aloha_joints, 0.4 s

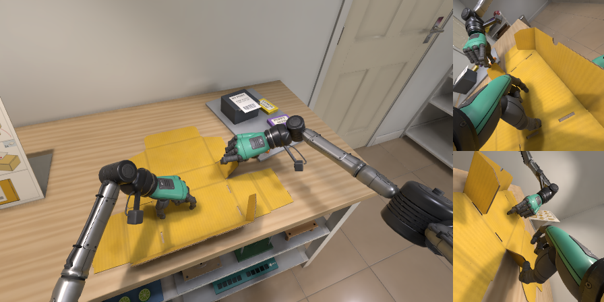R joints 64 33 -58 54 125 -63 -111, 628 -130 60, 40 42 -82, -18 91 37, 26, tips 16 19 106, 16 77 107, 6 44 74, -10 40 66, -21 39 59. L joints 53 19 -40 70 74 -82 -62, 542 62 17, 1 0 -100, 0 100 0, 47, tips 15 -3 125, 15 -86 125, 6 -44 73, -10 -40 65, -22 -40 59. Torso joints 283. Base. Camera 183 72 614, 64 -27 -72, -35 -94 3
[0.925, 0.339, -0.700, 1.215, 1.286, -1.436, -1.077, 0.48, 0.015, -0.003, 0.125, 0.015, -0.086, 0.125, 0.006, -0.044, 0.073, -0.010, -0.040, 0.065, -0.022, -0.040, 0.059, 1.115, 0.578, -1.007, 0.934, 2.185, -1.105, -1.934, 0.28, 0.016, 0.019, 0.106, 0.016, 0.077, 0.107, 0.006, 0.044, 0.074, -0.010, 0.040, 0.066, -0.021, 0.039, 0.059, 0.283, 0.000, 0.000, 0.000]

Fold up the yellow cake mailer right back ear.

[0.928, 0.328, -0.722, 1.188, 1.262, -1.433, -1.078, 0.49, 0.015, -0.005, 0.125, 0.015, -0.089, 0.126, 0.006, -0.044, 0.073, -0.010, -0.040, 0.065, -0.021, -0.040, 0.059, 1.126, 0.519, -1.019, 0.976, 2.137, -1.040, -1.853, 0.29, 0.017, 0.017, 0.107, 0.016, 0.078, 0.107, 0.006, 0.044, 0.074, -0.010, 0.041, 0.066, -0.021, 0.039, 0.059, 0.283, 0.000, 0.000, 0.001]
